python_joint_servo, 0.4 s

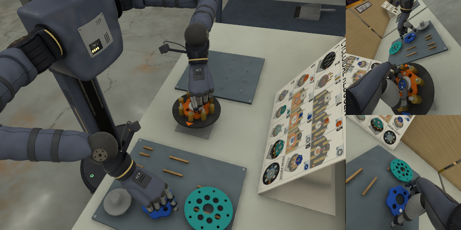R joints 109 67 -122 105 67 -44 46, 569 -346 29, 0 0 -100, 100 7 0, 69, tips 15 -11 124, 15 104 124, 6 44 74, -10 40 66, -22 39 60. L joints 85 27 -84 101 76 -59 17, 522 -28 76, 0 0 -100, -52 85 0, 18, tips 17 -23 107, 17 -69 108, 6 -45 63, -10 -43 56, -22 -42 51. Torso joints 641. Base. Camera 830 -571 707, -41 55 -73, 85 51 -9
right.servo_j([1.901, 1.170, -2.134, 1.826, 1.167, -0.776, 0.795])
right.gripper.move(0.069)
right.move_thumb(0.015, -0.011, 0.124)
right.move_index(0.015, 0.104, 0.124)
right.move_middle(0.006, 0.044, 0.074)
right.move_ring(-0.010, 0.040, 0.066)
right.move_little(-0.022, 0.039, 0.060)
left.servo_j([1.482, 0.475, -1.464, 1.755, 1.333, -1.028, 0.293])
left.gripper.move(0.018)
left.move_thumb(0.017, -0.023, 0.107)
left.move_index(0.017, -0.069, 0.108)
left.move_middle(0.006, -0.045, 0.063)
left.move_ring(-0.010, -0.043, 0.056)
left.move_little(-0.022, -0.042, 0.051)
torso.move(0.641)
base.move(0.000, 0.000, 0.000)

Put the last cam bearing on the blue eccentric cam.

right.servo_j([1.876, 1.167, -2.135, 1.821, 1.141, -0.756, 0.813])
right.gripper.move(0.056)
right.move_thumb(0.015, -0.001, 0.125)
right.move_index(0.015, 0.093, 0.125)
right.move_ring(-0.010, 0.041, 0.066)
right.move_little(-0.021, 0.039, 0.060)
left.servo_j([1.520, 0.472, -1.433, 1.754, 1.376, -1.069, 0.290])
left.gripper.move(0.024)
left.move_thumb(0.016, -0.020, 0.107)
left.move_index(0.016, -0.074, 0.108)
left.move_middle(0.006, -0.044, 0.068)
left.move_ring(-0.010, -0.042, 0.059)
left.move_little(-0.021, -0.041, 0.054)
